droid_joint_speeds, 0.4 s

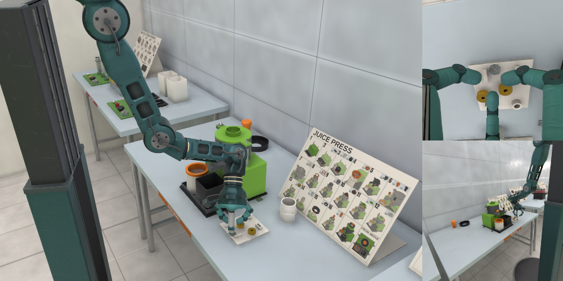R joints -10 10 62 -36 -91 -59, 390 -12 50, 0 -1 -100, 26 97 -1, 29, tips 0 -26 136, 19 11 136, -18 11 136. Torso joints 811. Base. Camera 221 -926 860, 10 88 -46, 99 -13 -2

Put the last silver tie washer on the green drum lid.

[-0.01, 0.03, -0.07, 0.02, -0.01, 0.06, 0.80, 0.000, 0.002, 0.001, 0.004, 0.001, 0.002, -0.004, 0.000, 0.002, 0.000, 0.000, 0.000, 0.000]
